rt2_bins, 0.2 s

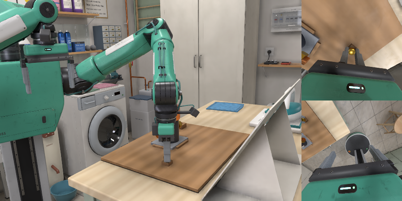R 420 61 292, 0 0 -100, 0 -100 0, 110. L 573 358 40, 0 0 -100, 79 -61 0, 21. Camera 1206 -100 413, -82 52 -23, 55 84 -5

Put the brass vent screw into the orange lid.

0 128 128 128 128 128 128 0 128 128 127 128 128 128 231
